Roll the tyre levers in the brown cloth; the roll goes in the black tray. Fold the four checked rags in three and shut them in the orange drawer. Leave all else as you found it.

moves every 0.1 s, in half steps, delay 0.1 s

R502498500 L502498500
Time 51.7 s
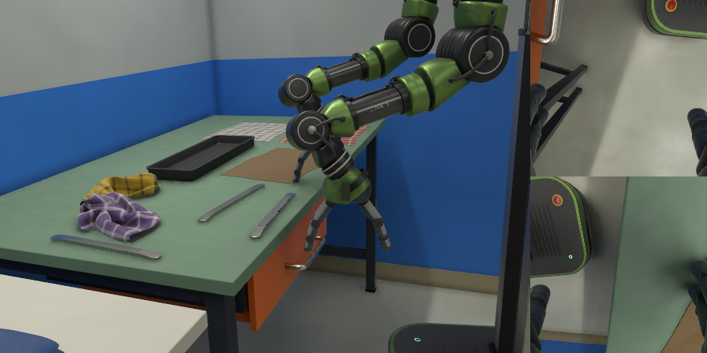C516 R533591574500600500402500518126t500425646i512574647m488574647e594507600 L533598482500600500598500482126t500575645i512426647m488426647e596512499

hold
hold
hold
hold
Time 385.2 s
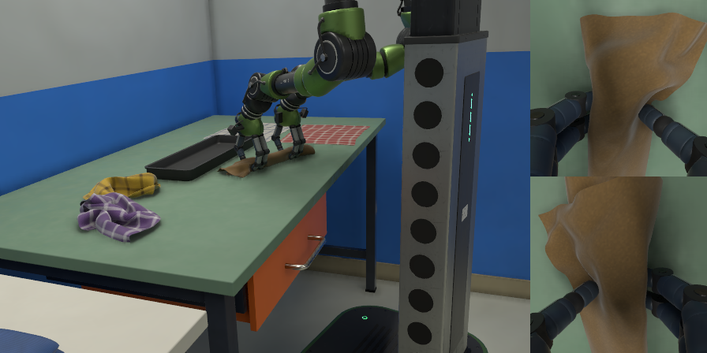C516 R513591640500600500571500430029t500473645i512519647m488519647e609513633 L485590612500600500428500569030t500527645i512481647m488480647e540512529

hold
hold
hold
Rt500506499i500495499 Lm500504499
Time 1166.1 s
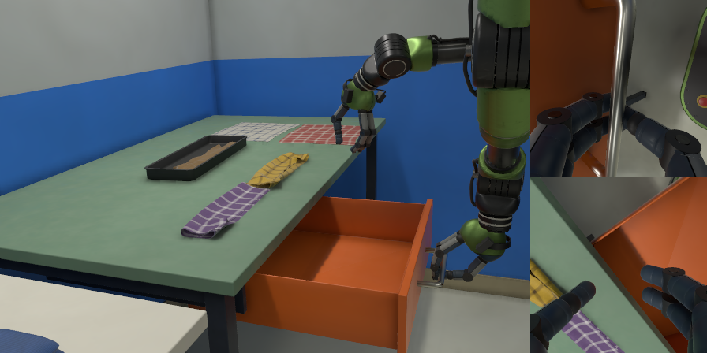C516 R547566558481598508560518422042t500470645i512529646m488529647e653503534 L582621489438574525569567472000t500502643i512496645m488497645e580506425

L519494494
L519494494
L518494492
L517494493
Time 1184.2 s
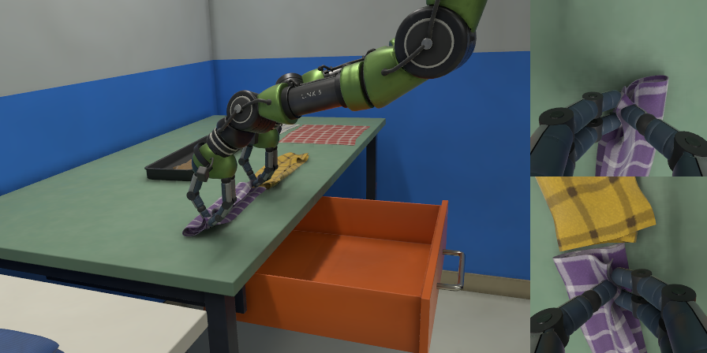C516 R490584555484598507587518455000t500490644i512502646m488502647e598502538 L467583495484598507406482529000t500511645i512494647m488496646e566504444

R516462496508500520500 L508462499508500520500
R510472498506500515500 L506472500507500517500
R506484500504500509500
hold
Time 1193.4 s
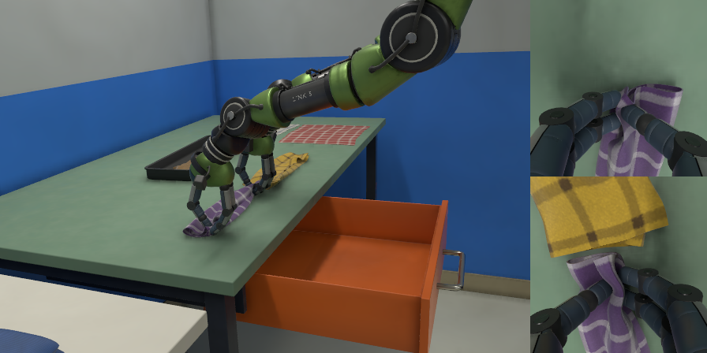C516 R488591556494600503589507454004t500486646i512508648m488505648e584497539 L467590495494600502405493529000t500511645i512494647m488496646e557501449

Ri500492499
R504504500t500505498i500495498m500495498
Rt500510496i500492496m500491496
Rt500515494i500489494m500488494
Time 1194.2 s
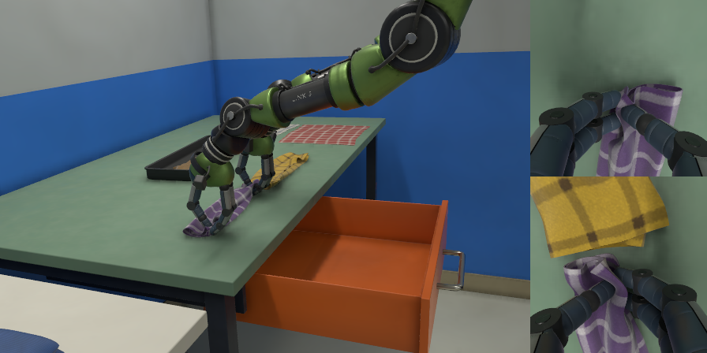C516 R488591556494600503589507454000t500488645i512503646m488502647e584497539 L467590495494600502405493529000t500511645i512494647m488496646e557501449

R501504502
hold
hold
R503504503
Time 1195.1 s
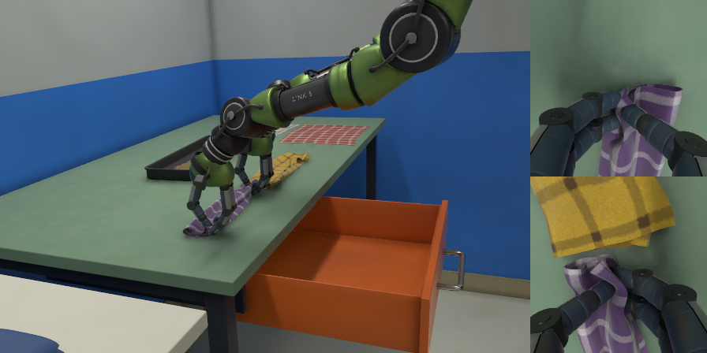C516 R488591556493600503589507454000t500489645i512503646m488502647e583496540 L467590495494600502405493529000t500511645i512494647m488496646e557501449

hold
hold
R503504503
hold
R503506503
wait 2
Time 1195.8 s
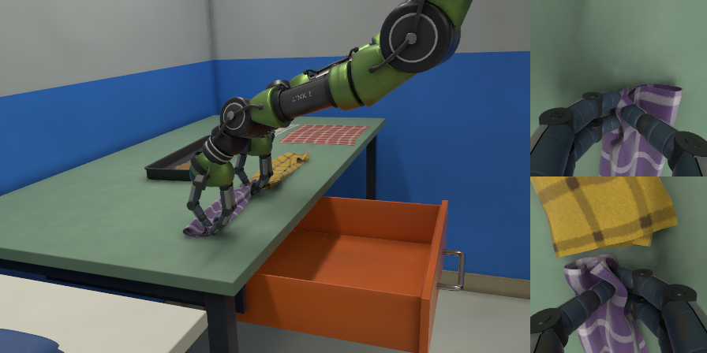C516 R487591556493600503589507454000t500489645i512503646m488502647e582496540 L467590495494600502405493529000t500511645i512494647m488496646e557501449

hold
R504500500502500499500 L502496499501500502500
R504494500503500501500 L502492499
R504482500504500505500 L503484501502500506500
R506470500504500509500 L503476501504500509500
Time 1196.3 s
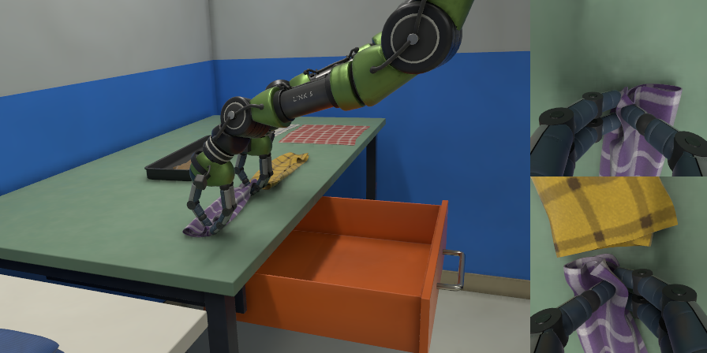C516 R487591557493600504589508454000t500489645i512503646m488502647e583496540 L467589495493600503405492529000t500511645i512494647m488496646e557502449

R508460499505500513500 L506468500505500513500
R512456497505500517500 L510464498507500517500
R516456496508500518500 L512462497508500520500
R517460495508500520500 L511462495509500522500
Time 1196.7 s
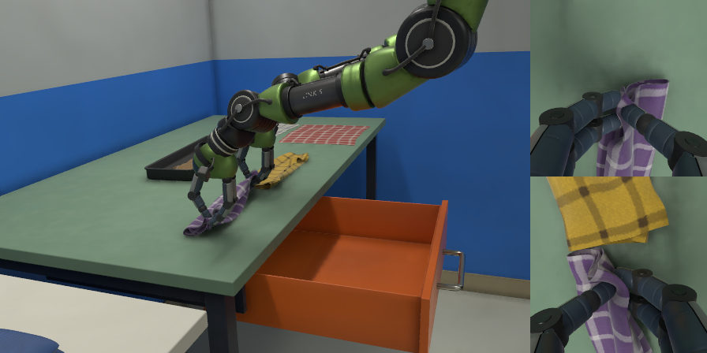C516 R488585557486599507588516455000t500489645i512503646m488502647e590500539 L468584495486599506405485529000t500511645i512494647m488496646e562503446

R516468496508500518500 L509470496508500518500
R512478497506500515500 L507478497506500515500
R508488499
hold
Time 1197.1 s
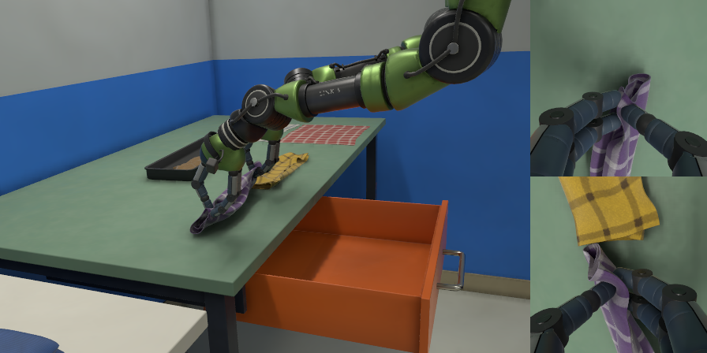C516 R490580556476597510586526456000t500489645i512503646m488502647e600503537 L469580494476597510408474528000t500511645i512494647m488496646e569505442

hold
L502498499
hold
hold
hold
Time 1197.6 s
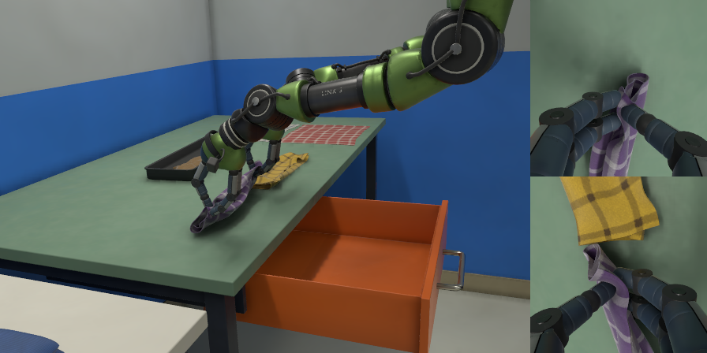C516 R490580556476596511586527456000t500489645i512503646m488502647e601503537 L469579494475596510408473528000t500511645i512494647m488496646e570505442

R508496499501500502500 L508496499501500502500
R514492496 L514494496
R529486492502500506500 L526488494502500506500
R544482491503500507500 L538482493503500507500
R562476487505500511500 L554474489505500511500
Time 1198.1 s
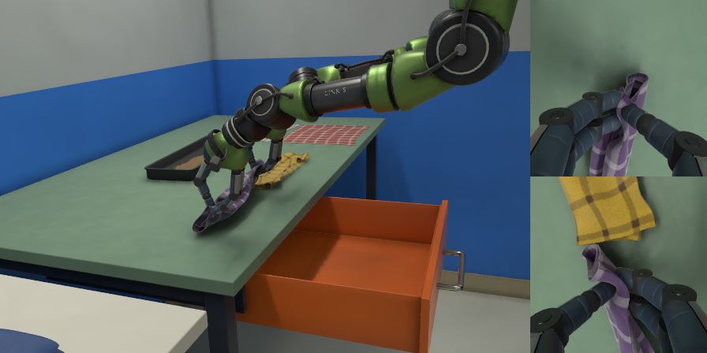C516 R492579556475596511585528456000t500489645i512503646m488502647e604504537 L470579494474596511408472528000t500511645i512494647m488496646e573506441

R576472484505500513500 L566470488505500513500
R586472482505500513500 L576472484505500513500
R591478479505500511500 L583478481505500511500
R592486477503500507500 L588486478504500509500
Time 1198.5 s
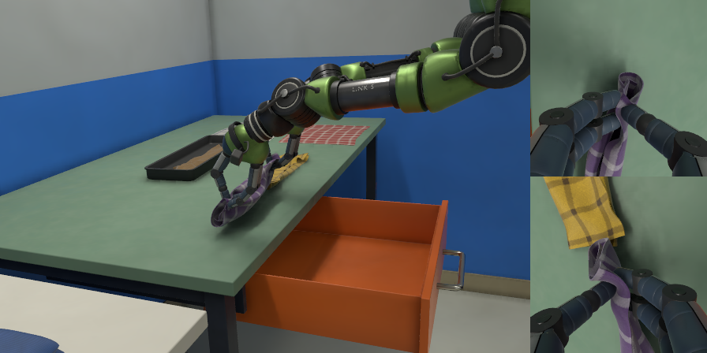C516 R502575553468594514583535457000t500489645i512503646m488502647e619506536 L480574492468594513410465527000t500511645i512494647m488496646e583507434

R591494475502500506500 L590494476
R593500474502500506500 L591500475502500506500
R593502474 L593502474
R594504476502500506500 L595504473502500506500
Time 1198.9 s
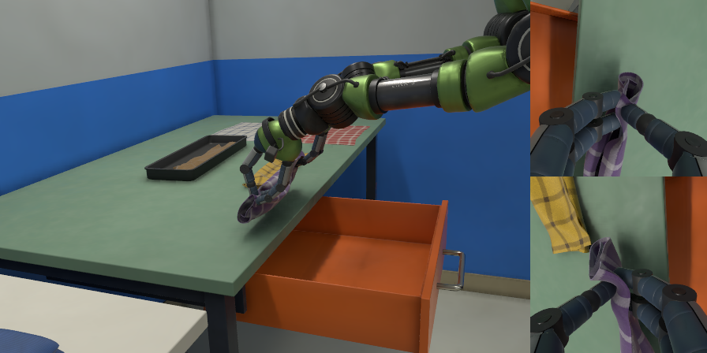C516 R519573549464592516582539457000t500489645i512503646m488502647e639506537 L496573488464592515412461526000t500511645i512494647m488496646e598505422

R591508475 L591508475
R578530480502500504500 L578530479502500504500
R563552485 L561552485
R542574491 L542574491
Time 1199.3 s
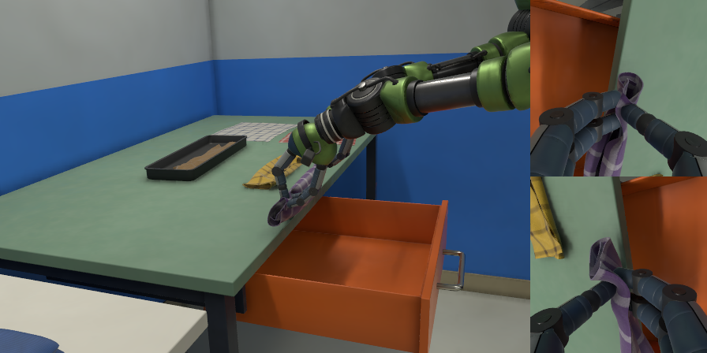C516 R532575546462591516581541458000t500489645i512503646m488502647e648504538 L508574485462591516413459526000t500511645i512494647m488496646e603503415

R527586497 L528586495
R517592499 L517592499
R513594499 L513594499
R510596498 L509594501
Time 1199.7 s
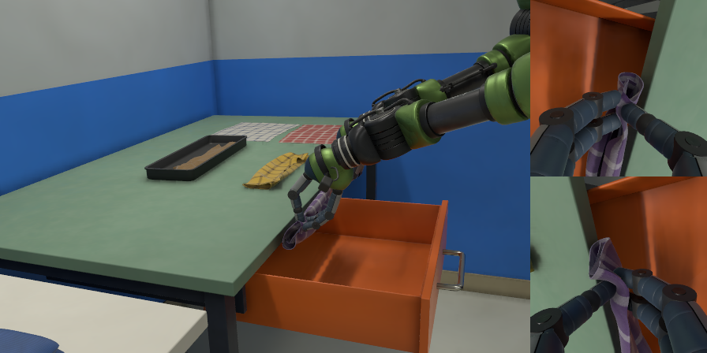C516 R537588545462591517581542458000t500489645i512503646m488502647e648504539 L514587484461591515413458526000t500511645i512494647m488496646e602503414

R506596500 L508596499
R506596498 L506594500
R507594497499500498500 L508594499499500498500
R515592494497500493500 L514592496498500494500
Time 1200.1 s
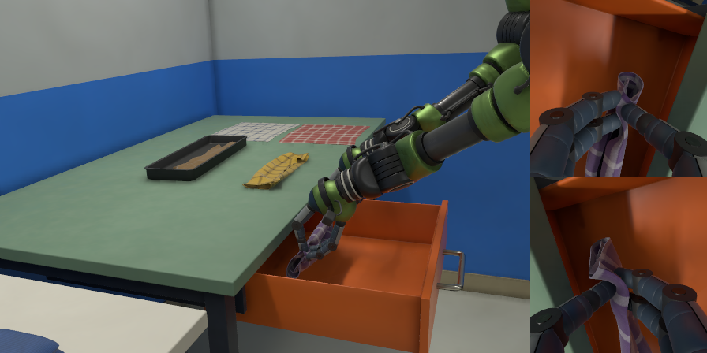C516 R539603545462591517581542458000t500489645i512503646m488502647e640506538 L515603484461591515413458526000t500511645i512494647m488496646e596505420

R522588491495500487500 L522588491495500489500
R531578487490500480500 L533580486492500480500
R537568485489500474500 L539568484488500472500
R536550487488500472500 L535552485488500470500
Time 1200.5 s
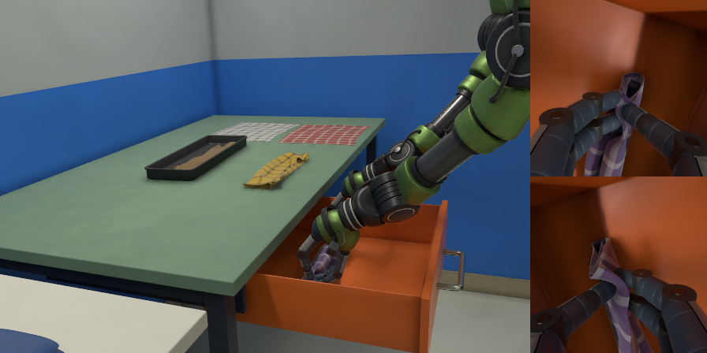C516 R542618543467593514583536457000t500489645i512503646m488502647e630507536 L518618483466593513411463527000t500511645i512494647m488496646e589506428

R528534488488500472500 L526534489488500472500
R517520493492500480500 L518520492492500480500
R511510495494500485500 L511510495496500484500
R507506497
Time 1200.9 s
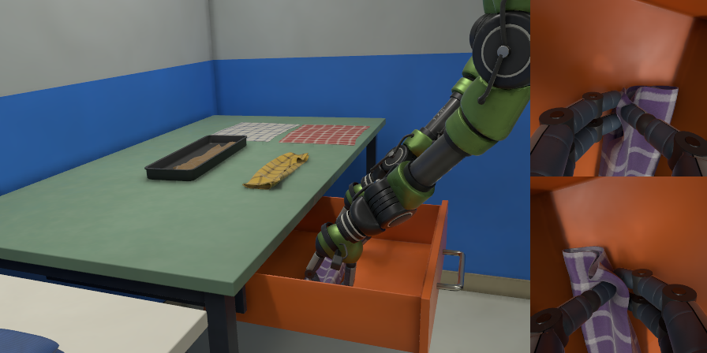C516 R547626541482598508587520455000t500489645i512503646m488502647e625507536 L523626480481598507406480529000t500511645i512494647m488496646e586507432

hold
L502500499
hold
hold
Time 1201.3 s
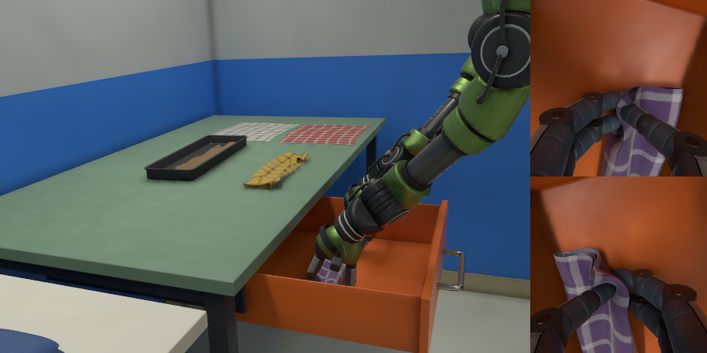C516 R548626541485599507588517455000t500489645i512503646m488502647e625507536 L524626480484599507406483529000t500511645i512494647m488496646e586507432

R504498498499500498500t500509496i500494497m500492496 L502500499t500490495i500510495m500507496
R506498498t500501498i500504499m500504498 L506500498497500499500t500499498i500499498m500496499
R511498495498500494500t500491501i500516501m500516500 L509498496496500495500t500510500i500487499m500485500
R517498493497500493500t500487501i500519500m500520500 L513496495497500493500t500513501i500484499m500482501
R524496490496500491500t500488502i500516501m500517501 L517496493496500491500t500514502i500485500m500485502
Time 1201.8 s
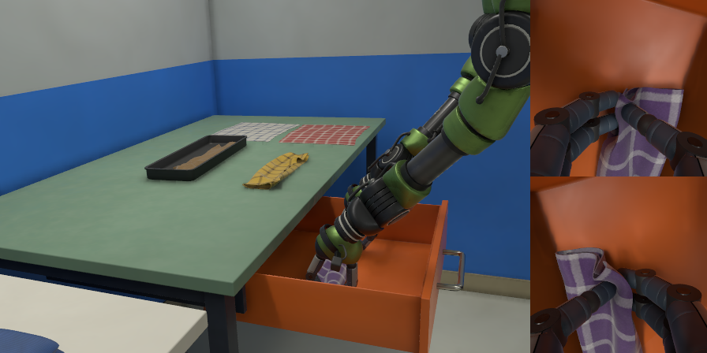C516 R548626541486599507588516455002t500488644i512508646m488506646e625507536 L524626480485599506406484529004t500513644i512491647m488492645e586507432

R530494488495500489500i500508500 L522494491495500489500t500507501i500492500m500492501
R535492485495500489500 L528494488495500489500t500502500
R537492485496500491500t500499500m500501500 L533492486496500491500
R539492484 L537492485
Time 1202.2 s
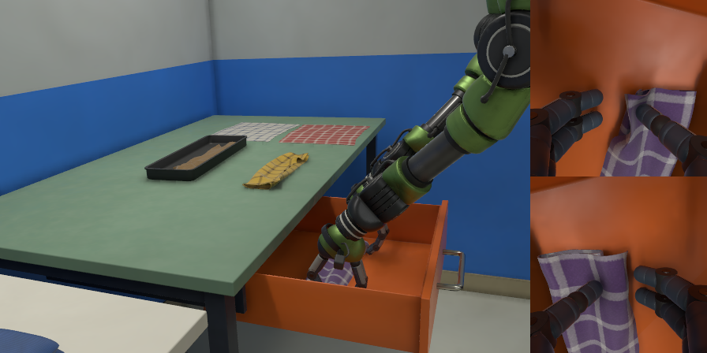C516 R552625539492600504588509454029t500476646i512523647m488523647e629507536 L528625479491600503405490529030t500525646i512477646m488478647e588506430

R535488485 L537488485498500496500
R536484487499500498500 L535484485
R530478488 L530478488
R527476491 L526476489
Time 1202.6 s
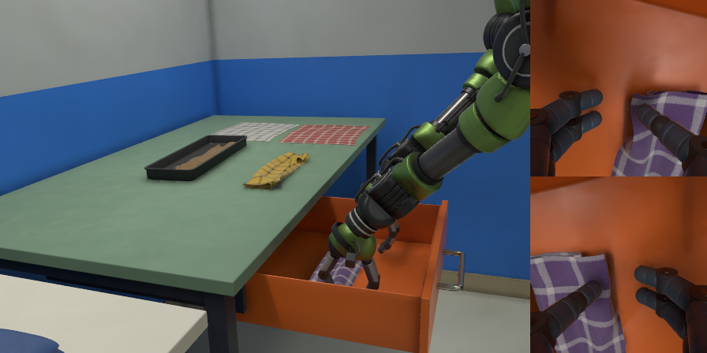C516 R558624537494600504589507454030t500476646i512523646m488523647e635506538 L533624476494600502405493529030t500524645i512477646m488477647e591506425

R518474492 L519474494
R513480495 L513478495
R507484497 L507484497
hold
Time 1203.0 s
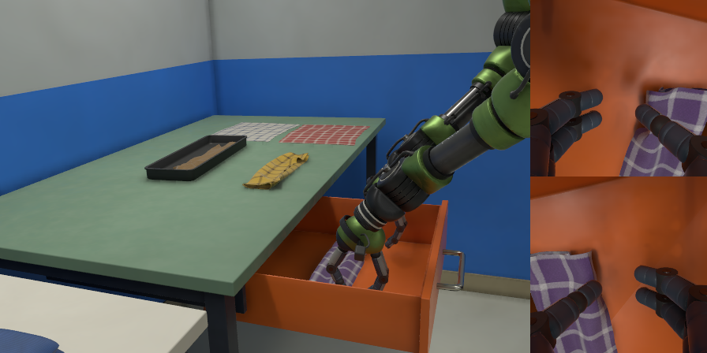C516 R562620535495600503589506454030t500476646i512523646m488523647e641505539 L537620475494600502405493529030t500524645i512477646m488477647e595505420

hold
hold
hold
R500494500 L502494499
R502488499 L502488499501500502500
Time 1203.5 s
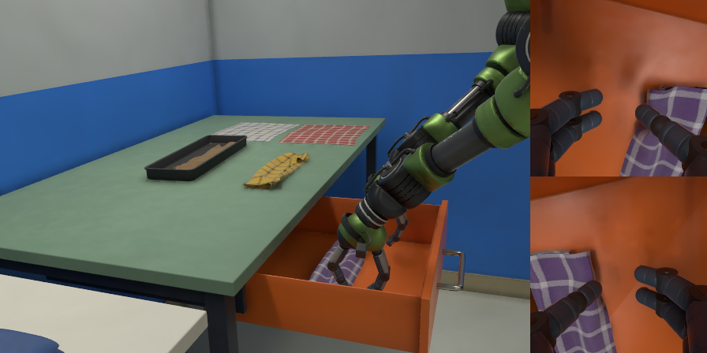C516 R562619535495600503589506454030t500476646i512523646m488523647e642505540 L537619475494600502405493529030t500524645i512477646m488477647e595505419

R502476499501500502500 L502476499
R502464499502500504500 L502462499502500504500
R502448499502500506500 L502448499502500504500
R502436499502500506500 L502436499502500506500
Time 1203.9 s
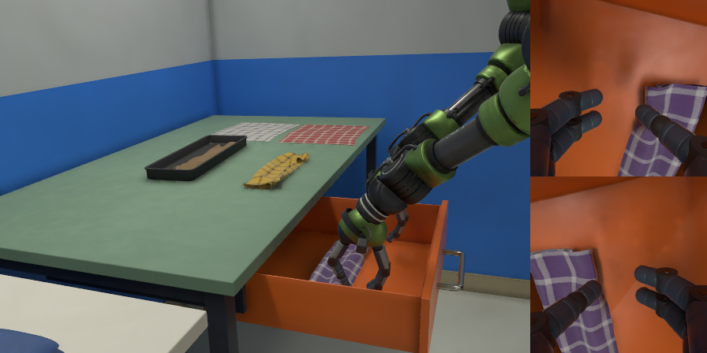C516 R562615535493600504589508454030t500476646i512523646m488523647e646504541 L537615475493600503405492529030t500524645i512477646m488477647e598504415

R504428498502500506500 L502430499502500506500
R502426499502500506500 L502428499502500506500
R502434499502500506500 L500434500502500506500
R502444499502500506500 L502444499502500506500
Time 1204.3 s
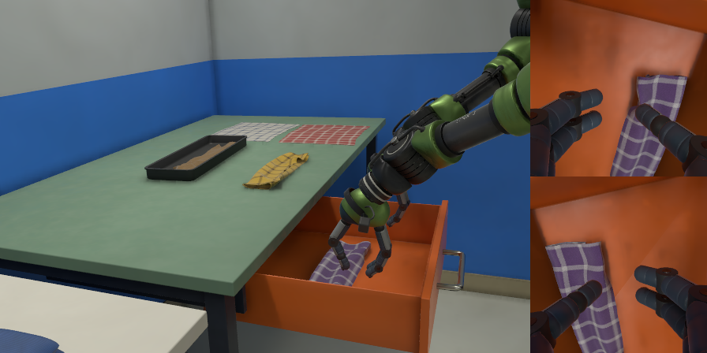C516 R562605535491599505588511454030t500476646i512523646m488523647e652503543 L537605475490599504405489529030t500524645i512477646m488477647e601502410

R500460500 L501458502
R500472500 L500472500
hold
hold
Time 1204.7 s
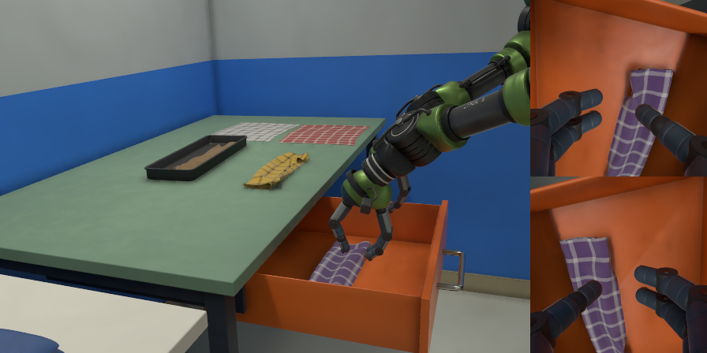C516 R562597535488599506588513455030t500476646i512523646m488523647e656501545 L537597475488599505405487529030t500524645i512477646m488477647e603500406

L502498499
hold
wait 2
R496494502t500492500i500508500m500508500 L496494502t500508500i500492500m500491500
R492484506t500490500i500510500m500510500 L492486506t500510500i500490500m500490500
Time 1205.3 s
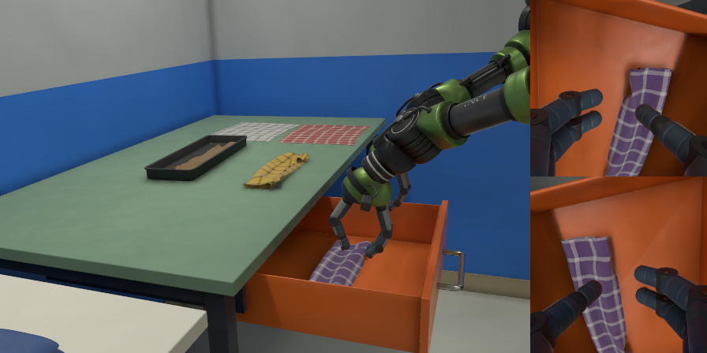C516 R562596535488599506588513455031t500476646i512523646m488523647e656501545 L537596475487599505405487529031t500525645i512477646m488477647e603500405

R481468512499500498500 L481470512
R471454519 L472452520499500498500
R457434527498500496500 L458434528498500496500
R446422531498500496500 L445422536498500494500
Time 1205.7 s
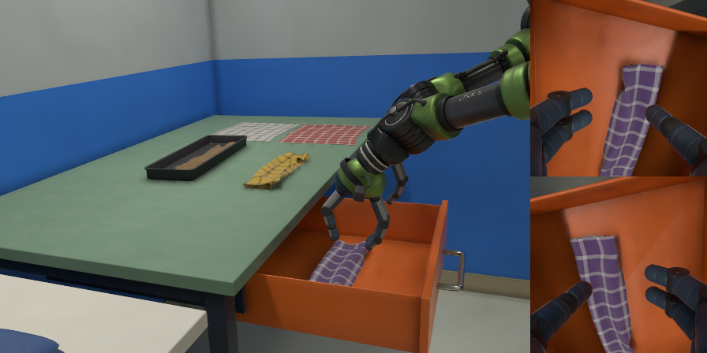C516 R559591537489599505588512454049t500466646i512533647m488533647e657501543 L534591477488599505405487529049t500534645i512467646m488468647e604500406

R430428540498500496500 L429428543
R413444547498500496500 L414442549498500496500
R400466550 L400466552
R392482553 L392482553498502496500
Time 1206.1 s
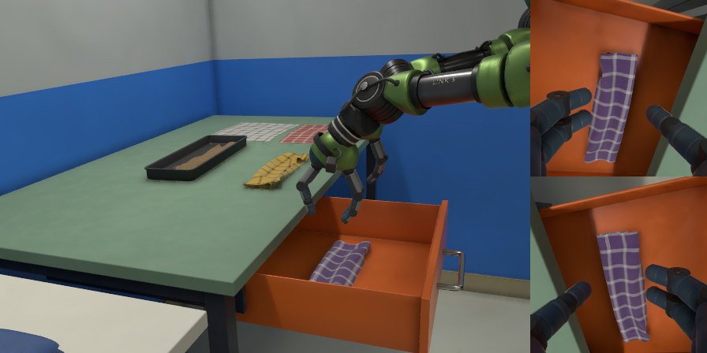C516 R545580544492600504588509454050t500466646i512533647m488533647e649504536 L521580485491599504405490529050t500534645i512467646m488467647e600504417

R390492554501500497500 L388492553
R389496555501500497500 L388496553
R390498554 L388498553497500499500
R390498552499500498500 L390498552
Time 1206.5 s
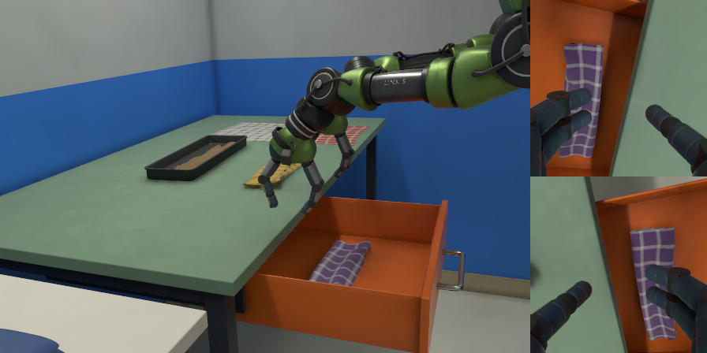C516 R529579552493600504589508454050t500466646i512533647m488533647e635506535 L504579492492600503405492530050t500534645i512467646m488467647e590506428

R393498551 L391496552
R395496550499500498500 L395496550
R408496545 L405496544500500500500
R422496537 L419496536
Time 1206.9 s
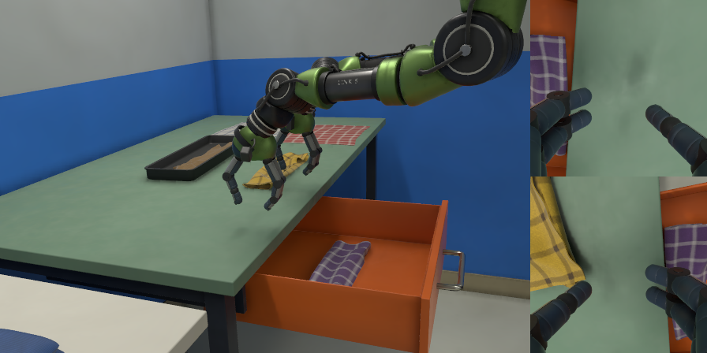C516 R512579561494600503589506454050t500466646i512533647m488533647e616506537 L486579501493600502405493530050t500534645i512467646m488467647e575506441

R446496527 L444496526
R464496517 L464496517500500500500
R482496510 L482496510
R493498503
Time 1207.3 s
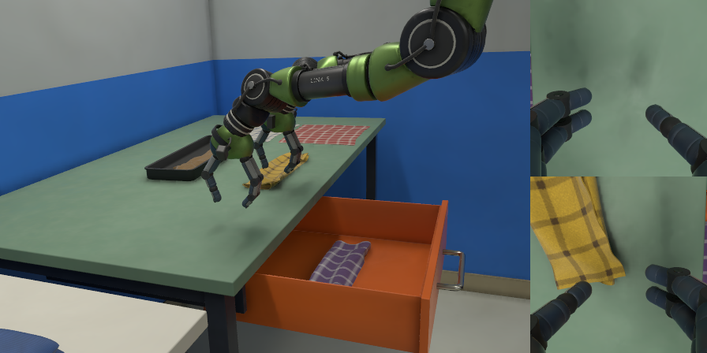C516 R502579565495600503589506454050t500466646i512533647m488533647e604504540 L477579505493600502405493530050t500534645i512467646m488467647e565504448

hold
hold
hold
B500497500
B501489500
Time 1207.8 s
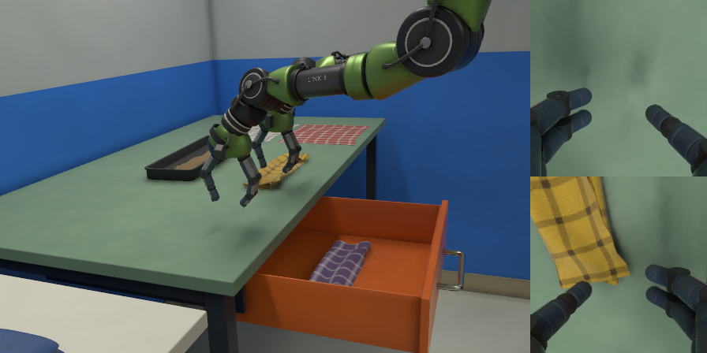C516 R501579565494600503589507454050t500466646i512533647m488533647e603504540 L476579506493600502405493530050t500534645i512467646m488467647e564503449

B502478500
R504500505500500500500 B503466501
B504456501
R506500508 B505447501
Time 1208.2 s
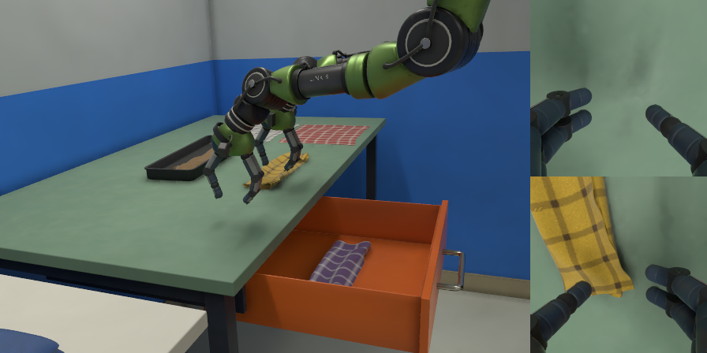C516 R503579572495600504589507454050t500466646i512533647m488533647e605504548 L478579513494600502405493529050t500534645i512467646m488467647e566503457

B506441500
B506437501
B506436501
B506438501
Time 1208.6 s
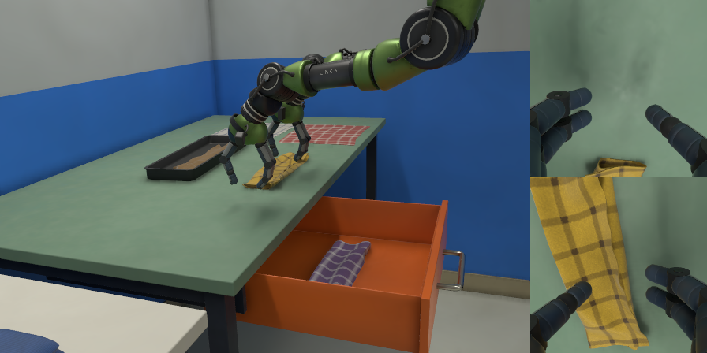C516 R511579597495600504589506454050t500466646i512533647m488533647e612504571 L485579537493600502405493529050t500534645i512467646m488467647e573503480

B506441501
B505447501
B504454500
B503464500
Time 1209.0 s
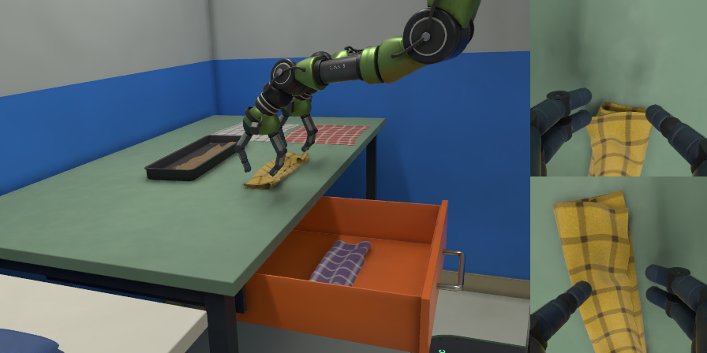C516 R518579621495600504589506455050t500466646i512533647m488533647e619504595 L493579561493600501405493529050t500534645i512467646m488467647e581503504

B502475500
B501488500
hold
hold
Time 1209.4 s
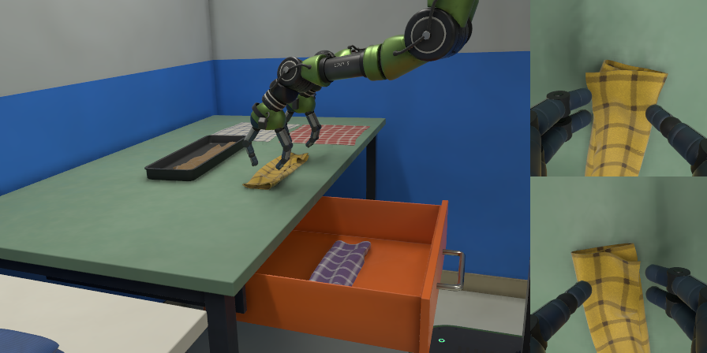C516 R521579632495600503589506455050t500466646i512533647m488533647e623504606 L496579572493600501405493529050t500534645i512467646m488467647e584503515

hold
hold
hold
hold
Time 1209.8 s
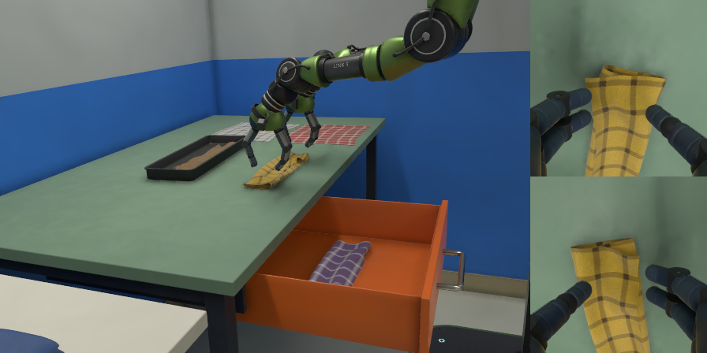C516 R521579630495600504589507455050t500466646i512533647m488533647e623504606 L496579570493600502405493529050t500534645i512467646m488467647e584503515

hold
hold
hold
R501500497t500497500i500503500m500503500 L501502497t500505500i500495500m500495500
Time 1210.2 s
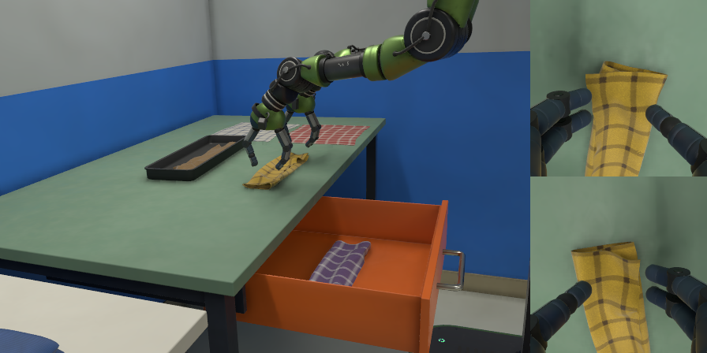C516 R521579631495600504589506455050t500466646i512533647m488533647e623504606 L496579571493600502405493529050t500534645i512467646m488467647e584503515

R502506499 L502506499t500506500i500494500m500494500
R500512500 L504512500
R500520500 L505518502
R500526500 L505526502
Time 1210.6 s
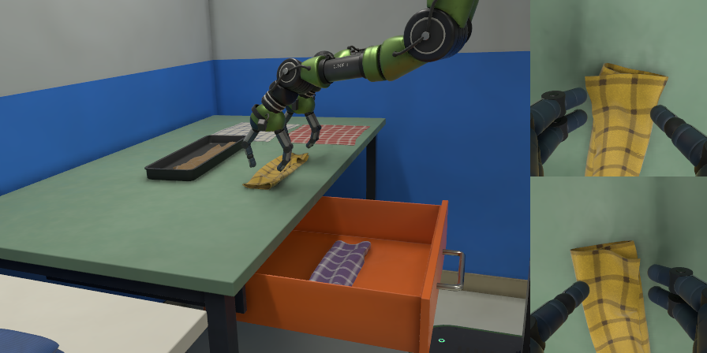C516 R521580631495600504589507455055t500463646i512535646m488535647e622504606 L496580571493600502405493529060t500539645i512462646m488462647e584503515

R499530498 L506530500
R499532498 L506532500
R499532498499500503500 L506534500
R499530498 L507532501
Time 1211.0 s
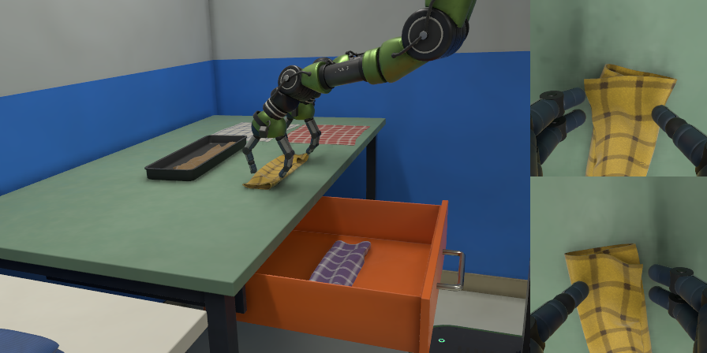C516 R521585631495600504589506455055t500463646i512535646m488536647e620503607 L497584571493600502405493529061t500540645i512461646m488462647e583503516

R500526500 L507528501
R502520499 L504520500
R502514499 L503514501
L502506499
